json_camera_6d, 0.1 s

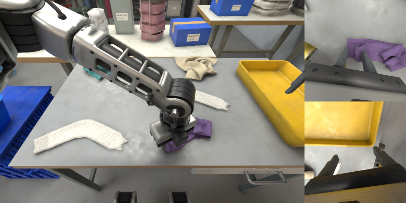R 436 5 363, 0 66 75, 26 72 -64, 99. L 55 129 413, 2 65 76, 89 -36 28, 39. Base. Head 0 49. Camera 1157, 0 -66 -75
{"right": {"position": [0.436, 0.005, 0.363], "rotation": [0.965, -0.197, 0.172, 0.261, 0.724, -0.638], "gripper": 0.099}, "left": {"position": [0.055, 0.129, 0.413], "rotation": [-0.451, -0.670, 0.589, 0.892, -0.356, 0.279], "gripper": 0.039}, "base": [0.000, 0.000, 0.000], "head": [0.000, 0.850]}

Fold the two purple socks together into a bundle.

{"right": {"position": [0.436, 0.005, 0.363], "rotation": [0.965, -0.197, 0.172, 0.261, 0.724, -0.638], "gripper": 0.099}, "left": {"position": [0.057, 0.129, 0.414], "rotation": [-0.452, -0.670, 0.589, 0.892, -0.355, 0.280], "gripper": 0.031}, "base": [0.000, 0.000, 0.000], "head": [-0.001, 0.853]}
